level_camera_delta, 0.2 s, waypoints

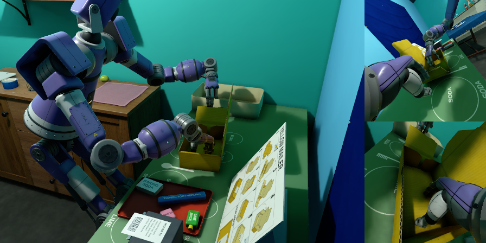R 67 684 984, 1 100 0, 70 -1 72, 71, tips 15 3 124, 23 88 125, 6 90 125, -10 41 65. L 122 593 1290, 0 91 -41, 1 41 91, 26, tips 15 -26 125, 24 -67 126, 6 -67 125, -10 -40 66. Base. Camera 1461, -1 47 88, 100 2 0

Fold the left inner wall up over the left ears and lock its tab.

R497509498499500502498t500502500i500500500m500499501r500500500 L501504502500501500501t500500500i500500500m500500500r500501500 B500500500
